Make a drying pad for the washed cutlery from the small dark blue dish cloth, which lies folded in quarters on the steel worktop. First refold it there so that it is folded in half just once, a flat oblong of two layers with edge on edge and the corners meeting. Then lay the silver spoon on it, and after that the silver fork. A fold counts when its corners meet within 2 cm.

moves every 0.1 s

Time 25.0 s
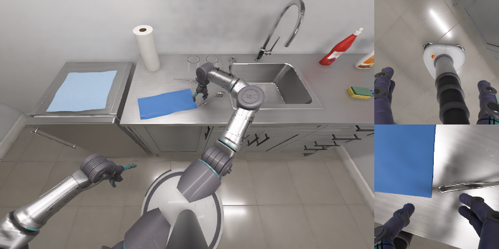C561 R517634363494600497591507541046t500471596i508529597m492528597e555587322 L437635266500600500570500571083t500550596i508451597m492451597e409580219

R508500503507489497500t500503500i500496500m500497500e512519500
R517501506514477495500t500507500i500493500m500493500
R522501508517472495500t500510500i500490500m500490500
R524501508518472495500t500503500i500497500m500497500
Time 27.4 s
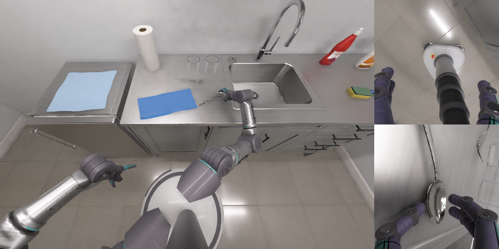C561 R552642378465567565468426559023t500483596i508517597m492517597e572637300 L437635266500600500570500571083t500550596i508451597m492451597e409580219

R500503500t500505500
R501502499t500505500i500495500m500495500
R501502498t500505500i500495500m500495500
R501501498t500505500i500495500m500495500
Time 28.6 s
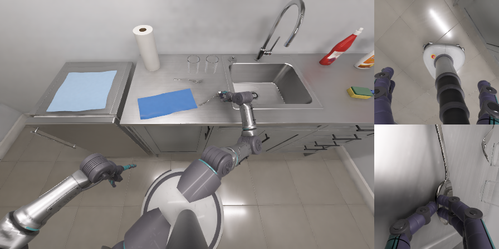C561 R552644377465567565468426559000t500495596i508506597m492505597e573638299 L437635266500600500570500571083t500550596i508451597m492451597e409580219

R500495499i500489494m500490495
R500491500
R500488500i500489495
R500486500i500490495e499496505
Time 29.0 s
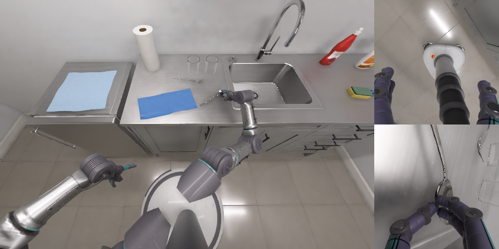C561 R552641377465567565468426559000t500496596i508505596m492505597e573637300 L437635266500600500570500571083t500550596i508451597m492451597e409580219

R500485500e499496506
R500490500
hold
hold
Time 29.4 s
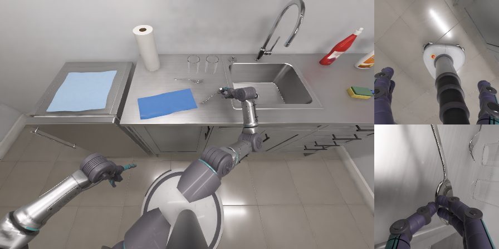C561 R552637377465567566468426559000t500496596i508505597m492505597e573636301 L437635266500600500570500571083t500550596i508451597m492451597e409580219

R500499500
R496499499
R475498498500503501500
R452497497501505501500
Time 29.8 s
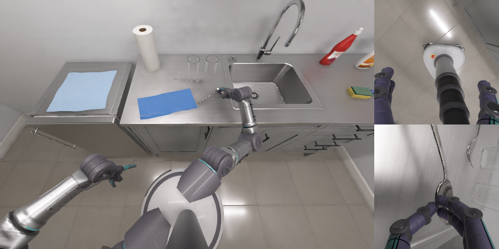C561 R545636377467567567470426560000t500496596i508505597m492505597e573636302 L437635266500600500570500571083t500550596i508451597m492451597e409580219

R442497496502506501500e495495512
R444498495502506501500e493491517
R448497496501506501500e493485521
R450498496501506501500e494472524
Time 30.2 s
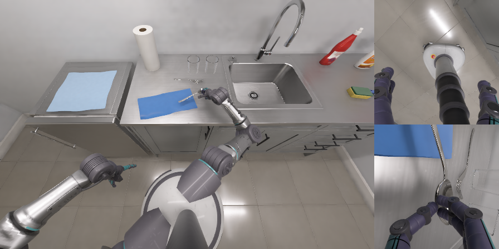C561 R522635375472565571476424560000t500496596i508505597m492505597e570632308 L437635266500600500570500571083t500550596i508451597m492451597e409580219

R453498497501506501500
R456499497501506501500
R459499497502507501500
R462499497502507501500
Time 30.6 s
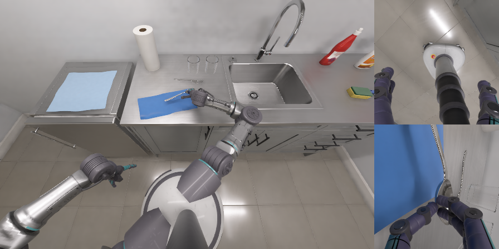C561 R503635374479563575482422560000t500496596i508505597m492505597e565614320 L437635266500600500570500571083t500550596i508451597m492451597e409580219

R466499497501506501500
R468500498501506501500
R470503498501505501500
R472507497
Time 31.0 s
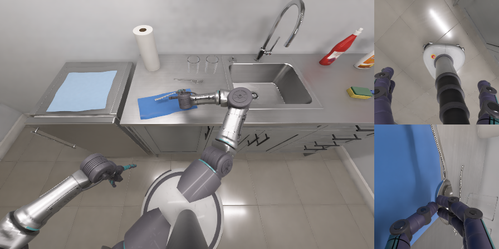C561 R490636373484562577487421560000t500496596i508505596m492505597e550595327 L437635266500600500570500571083t500550596i508451597m492451597e410580219

R478512497500501501500
R484515499
R492514499
R498510500
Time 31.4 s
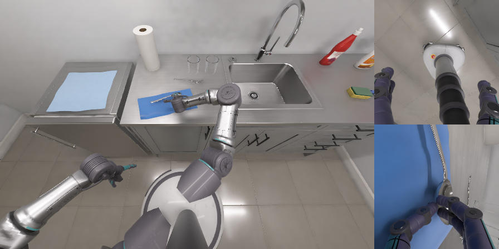C561 R484642373484562577488421560000t500496596i508505596m492505597e541593330 L437635266500600500570500571083t500550596i508451597m492451597e410580219

R500505500
Rt500510495i500492496m500492496
Rt500503499i500497499m500497499
Rt500499500i500501500m500501500
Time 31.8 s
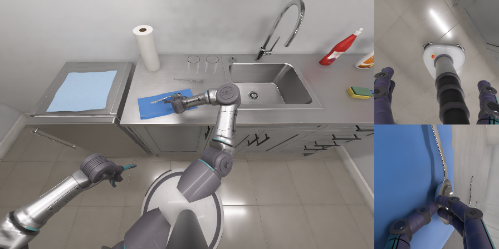C561 R484643373484562577488421560000t500495596i508506597m492505597e540593330 L437635266500600500570500571083t500550596i508451597m492451597e409580219

hold
Ri500501500m500501500
Rt500499500m500501500
Rt500497500i500503500m500503500
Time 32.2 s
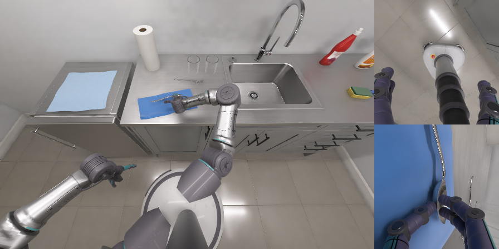C561 R484643373484562577488421560003t500493596i508507597m492507597e540593330 L437635266500600500570500571083t500550596i508451597m492451597e409580219

Rt500492499i500506499m500506499
Rt500490500i500509500m500509500
Rt500491500i500508500m500508500
Rt500495500
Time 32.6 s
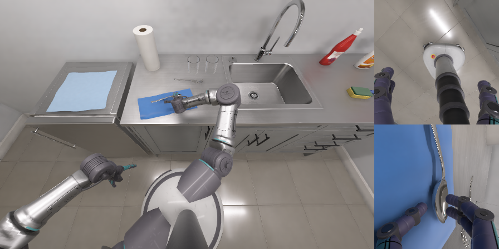C561 R484643373484562577488421560020t500484596i508516597m492515597e540593330 L437635266500600500570500571083t500550596i508451597m492451597e409580219

Rm500503500
Rt500498500
R500499501t500497501
R500498501
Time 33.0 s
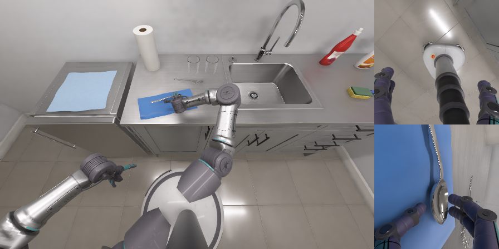C561 R484643373484562577488421560023t500483596i508517597m492517597e540593330 L437635266500600500570500571083t500550596i508451597m492451597e409580219

R500497502
R500497502t500498500
R500497502t500499500
R500497501t500501500
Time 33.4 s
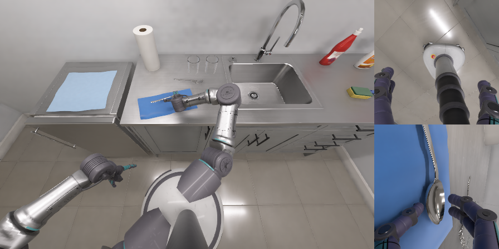C561 R484642374484562577488421560025t500481596i508517597m492517597e541593330 L437635266500600500570500571083t500550596i508451597m492451597e409580219

R500495499
R500491497
R501484497
R501480497
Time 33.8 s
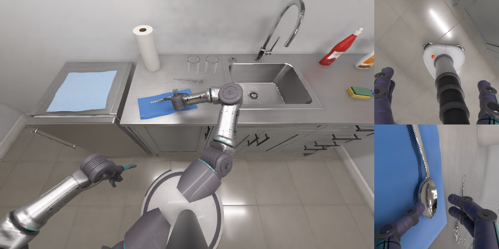C561 R484637373484562577488421560024t500482596i508517597m492517597e542592330 L437635266500600500570500571083t500550596i508451597m492451597e409580219

R501486498
R500495499
hold
hold
R511501519495504513500t500503500i500498500m500498500
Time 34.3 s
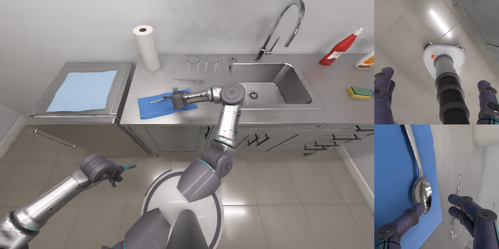C561 R484634373484562577488421560024t500482596i508517597m492517597e543590329 L437635266500600500570500571083t500550596i508451597m492451597e409580219

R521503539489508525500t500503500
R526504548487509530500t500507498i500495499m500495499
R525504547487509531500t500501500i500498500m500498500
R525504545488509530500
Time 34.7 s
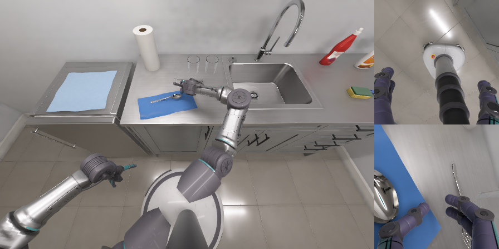C561 R493636391467565569526436573016t500487595i508514596m492514596e551598328 L437635266500600500570500571083t500550596i508451597m492451597e409580219

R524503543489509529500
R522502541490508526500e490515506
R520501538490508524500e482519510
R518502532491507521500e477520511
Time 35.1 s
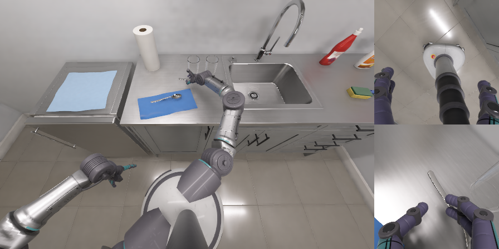C561 R503637408451560564555465576018t500485596i508514597m492514597e547604331 L437635266500600500570500571083t500550596i508451597m492451597e409580219

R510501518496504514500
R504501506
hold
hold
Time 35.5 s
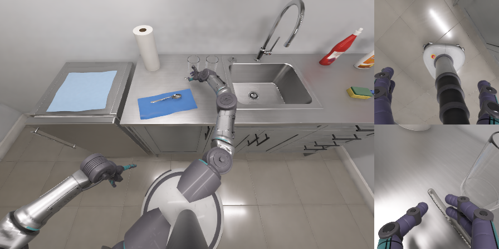C561 R505638413446556563562475575018t500485596i508514597m492514597e542608332 L437636266500600500570500571083t500550596i508451597m492451597e409580219

R514500502500503501500t500498500i500502500m500502500
R527501505500507502500t500497500m500503500
R530501505500508503500i500502500
R525502504499508503500
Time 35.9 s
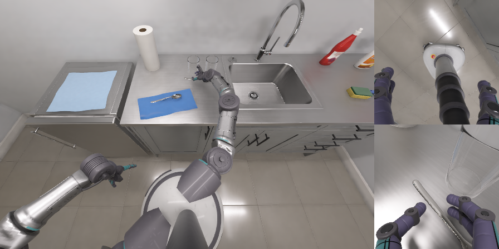C561 R514638415450554567568477570022t500483596i508516597m492516597e545608331 L437636266500600500570500571083t500550596i508451597m492451597e409580219

R517504503499507503500
R512506503500505502500
R508509502
R504512501
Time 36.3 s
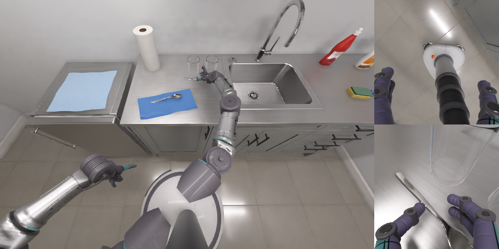C561 R520641416453553571574479565023t500482596i508516597m492517597e546610331 L437636266500600500570500571083t500550596i508451597m492451597e409580219

R501511500
R501509500t500503500i500498500m500498500
R501506500t500503499
Rt500508497i500494498m500494498
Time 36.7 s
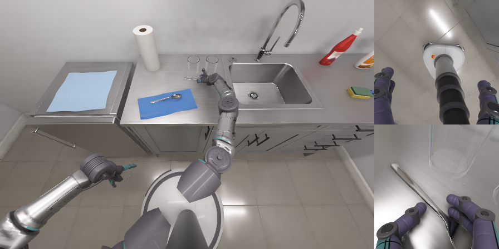C561 R521645416453553571573479565020t500484596i508515597m492516597e545612331 L437636266500600500570500571083t500550596i508451597m492451597e409580219

Rt500501500i500499500m500499500
R499499498t500504499i500497499m500497499
R501498493496498497500t500498501i500501501m500500501
R503499486492496493500
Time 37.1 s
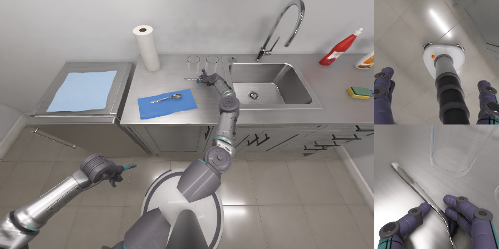C561 R521645415453555569572479566014t500488595i508513596m492513596e547611331 L437636266500600500570500571083t500550596i508451597m492451597e409580219

R504499483491496492500
R504499482491496492500t500500501i500499500m500499500
R504499482491495491500t500503499i500497499m500497499
R504499483491495491500t500501500i500499500m500499500
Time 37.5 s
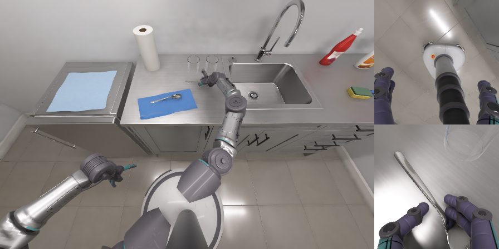C561 R522645407457570557565480573015t500487596i508513597m492513597e552607329 L437636266500600500570500571083t500550596i508451597m492451597e409580219

R504499483490496492500m500499500
R504499483490496491500
R504499482491495491500
R504500482491495492500
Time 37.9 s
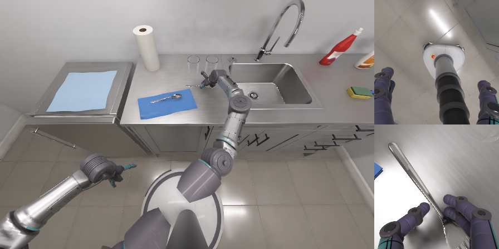C561 R524645400463582544558483580014t500487596i508512597m492512597e554606327 L437636266500600500570500571083t500550596i508451597m492451597e409580219

R504499483490495492500
R503499484491496492500
R502499490495497495500
Rt500498500i500502500m500502500
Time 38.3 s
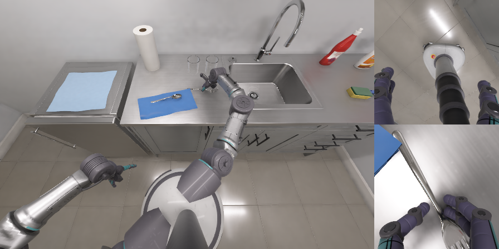C561 R526645393470590532551486585014t500487596i508512597m492512597e555605327 L437636266500600500570500571083t500550596i508451597m492451597e409580219

Rt500494500i500505500m500505500
Rt500493500i500507500m500507500
Rm500506500
Rt500497500
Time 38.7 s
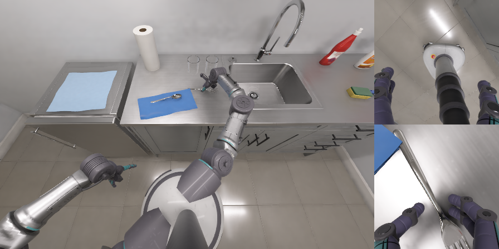C561 R526645393470590532551487585026t500481596i508518597m492518597e555605327 L437636266500600500570500571083t500550596i508451597m492451597e409580219

hold
hold
R500495499
R500489499498503500500
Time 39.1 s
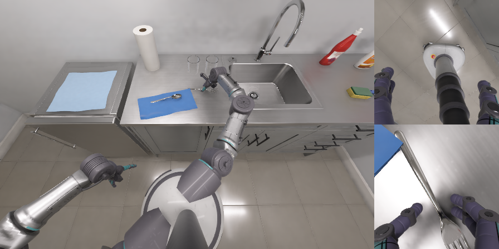C561 R526643393470590532551487585029t500480596i508520597m492520597e555605326 L437636266500600500570500571083t500550596i508451597m492451597e409580219

R499482500492515502500
R499479501487526504500
R499485500490520503500
R500494499496508501500
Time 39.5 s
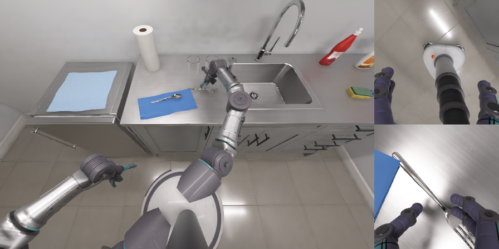C561 R526637393474593527572500569029t500480596i508520597m492520597e551601328 L437636266500600500570500571083t500550596i508451597m492451597e410580219

hold
hold
R499506502506499500500t500502500i500498500m500498500
R499513503510497499500
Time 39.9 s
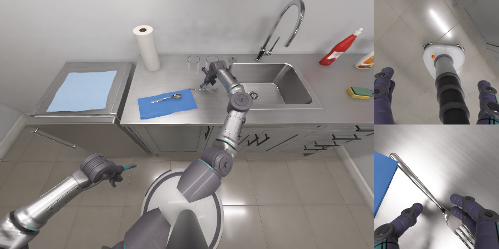C561 R525639394474591531572496570027t500480596i508519597m492519597e553601328 L437636266500600500570500571083t500550596i508451597m492451597e410580219

R500514502510497499500t500506499i500495499m500495499
R499512500509497499500t500502500i500498500m500498500
R499511500t500505499i500496499m500496499
R500510500502501500500t500500501i500499500m500499500
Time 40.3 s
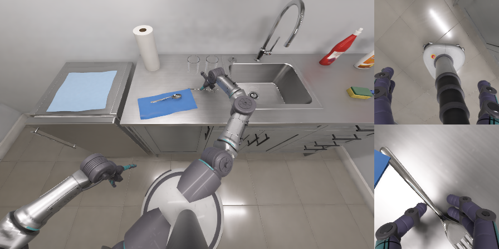C561 R525644394474588540569488571019t500485595i508515596m492515596e557605326 L437636266500600500570500571083t500550596i508451597m492451597e409580219

R502506500500507500500t500501500
R503501500500514500500t500505498i500496499m500496499
R504499500500517500500t500501500i500500501m500500501
R504500499500518500500t500505498i500497499m500496499
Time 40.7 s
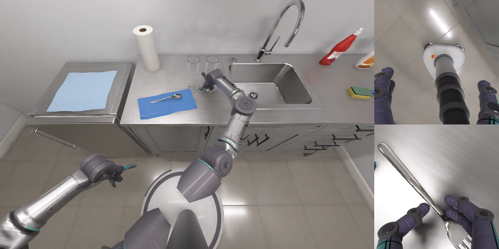C561 R527645394483588544582488556016t500487595i508514596m492514597e558605325 L437636266500600500570500571083t500550596i508451597m492451597e409580219

R504500498500518500500t500509497i500493498m500493498
R504499497500517500500
R505500495499517500500t500502500i500498500m500497500
R505500494498517499500t500498502i500501501m500500501
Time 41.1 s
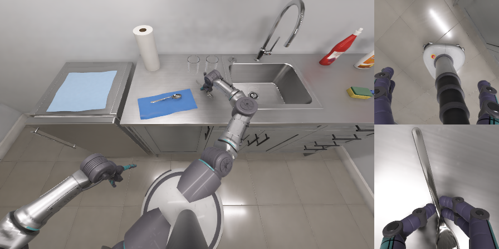C561 R529645393495589546594488533005t500493593i508508595m492510596e558606325 L437636266500600500570500571083t500550596i508451597m492451597e409580219

R506500493498518499500
R506499492498516500500t500499501m500499500
R504499494499510500500t500497501i500503501m500501500
Rt500496501m500502500
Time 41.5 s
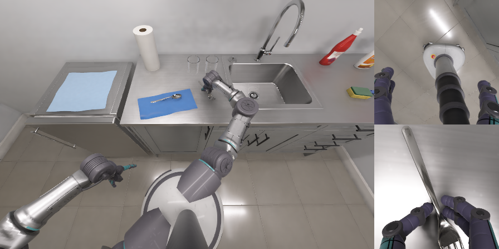C561 R531645390504589544598488515010t500490595i508511596m492511596e559606324 L437636266500600500570500571083t500550596i508451597m492451597e409580219

R500499500t500495501i500504501m500504500
R500497500t500492501i500507501m500507501
R500493500t500491500i500508500m500508500
R500489499499498501500t500498500i500501500m500501500
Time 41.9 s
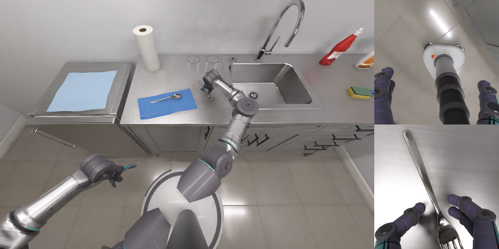C561 R531643390504590544598488516025t500481596i508517597m492518597e559606324 L437636266500600500570500571083t500550596i508451597m492451597e409580219

R503488497496489501500t500498500i500502500m500502500
R506490495494478501500t500496500i500505500m500504500
R507492494493472502500t500492500i500509500m500508500
R507492494493472502500t500489500i500511500m500511500
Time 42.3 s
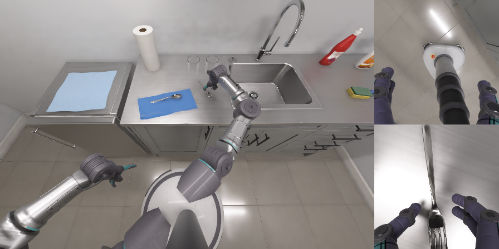C561 R533639388489593535588493546035t500476596i508523597m492522597e561606323 L437636266500600500570500571083t500550596i508451597m492451597e409580219

R506492495493472502500t500489500i500511500m500511500
R506493495493473502500
R504495496496483501500
hold
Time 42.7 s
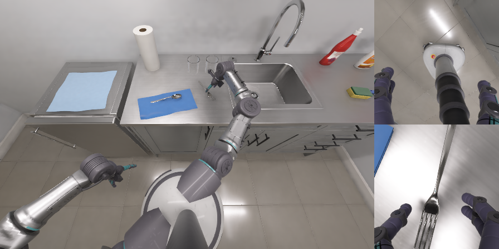C561 R535637386478595523571500571053t500468596i508532597m492531597e560605324 L437636266500600500570500571083t500550596i508451597m492451597e409580219

R500499500500499500500
hold
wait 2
Rt500497501i500503501m500503501
Rt500492501i500508501m500509501
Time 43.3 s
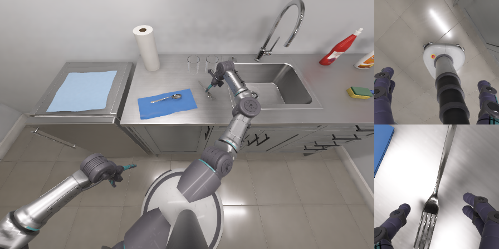C561 R535636386478595523570500571057t500465597i508534597m492534597e560604324 L437636266500600500570500571083t500550596i508451597m492451597e409580219

Rt500487501i500513501m500514501
Rt500488500i500514499m500514499
Rt500491499
hold
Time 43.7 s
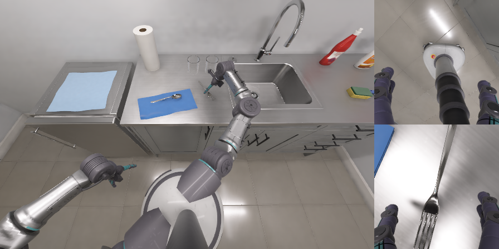C561 R535636386478595523570500571083t500452597i508548597m492548597e560604324 L437636266500600500570500571083t500550596i508451597m492451597e409580219

hold
hold
R500504496498509499500t500501500i500498500m500498500
R500508493497518498500t500505500i500495500m500495500
R500509491498522498500t500508499i500492499m500492499
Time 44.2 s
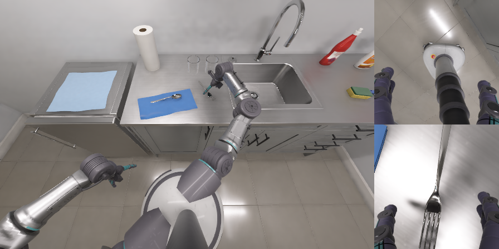C561 R535638385482596523579500561083t500452597i508547597m492547597e561606323 L437636266500600500570500571083t500550596i508451597m492451597e409580219

R500509492498521499500t500510495i500490495m500490495
R500505495499514500500t500510492i500490492m500489492
Rt500509491i500489490m500489490
Rt500508492i500490492m500490492
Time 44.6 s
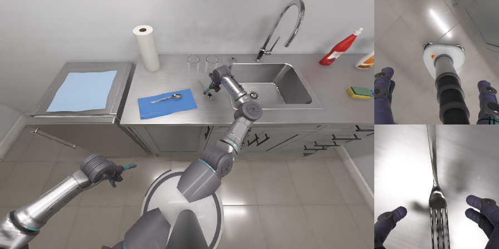C561 R535641383488596525590500544055t500465590i508532590m492532590e563608322 L437636266500600500570500571083t500550596i508451597m492451597e409580219

Rt500509495i500490495m500491495
Rt500509497i500497498m500497498
R500501500i500497499m500497499
R500507500i500498500m500498500
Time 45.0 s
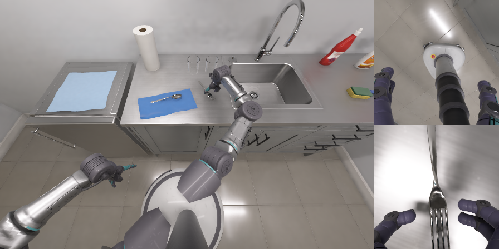C561 R535641383488596525590500544038t500476584i508525585m492525585e562608322 L437636266500600500570500571083t500550596i508451597m492451597e409580219

R500515501
R500517501
R500513501i500499500
R500509500
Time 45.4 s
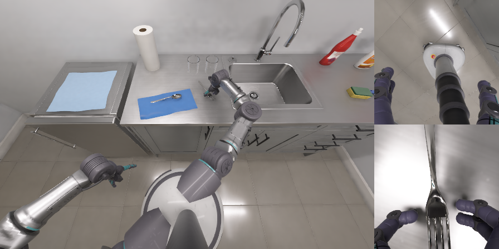C561 R535647383488596525590500544035t500477584i508523585m492523585e563609322 L437636266500600500570500571083t500550596i508451597m492451597e409580219

R500506500
R500503500
hold
hold
Rt500502500i500497500m500497500
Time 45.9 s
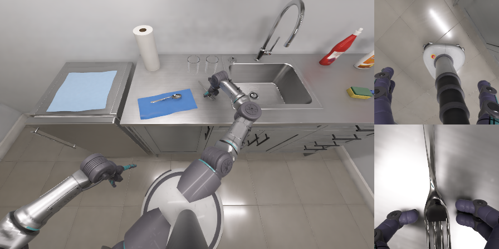C561 R535648383488596525590500544034t500477584i508522585m492523584e563609322 L437636266500600500570500571083t500550596i508451597m492451597e409580219

Rt500504500i500495499m500495500
Ri500495499
Rt500503500i500495500m500495501
Rt500502500i500495500m500495500
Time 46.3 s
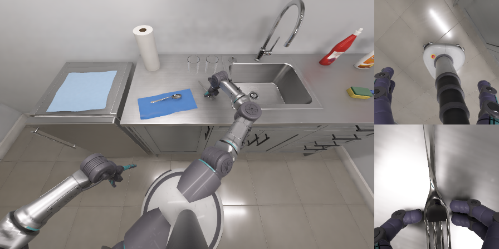C561 R535649383488596525590500544025t500481584i508517585m492518584e563609322 L437636266500600500570500571083t500550596i508451597m492451597e409580219

Rt500502500i500495500
Rt500503500i500495500m500495500
Rt500503500i500495500
Rt500499499i500497500m500501500
Rt500502499i500499499m500499500
Rt500504498i500498498m500497499
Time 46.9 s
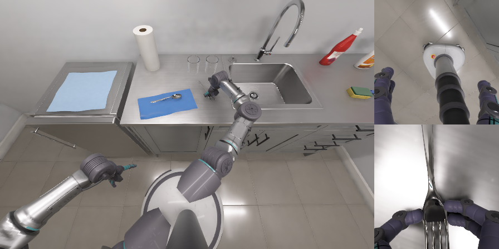C561 R535649383488596525590500544019t500483584i508512585m492514584e563609322 L437636266500600500570500571083t500550596i508451597m492451597e409580219

Rt500507497i500496497m500495498
Ri500496498
Rt500504499i500497499m500496499
R500500500
R500498500
R500495500
R500491500
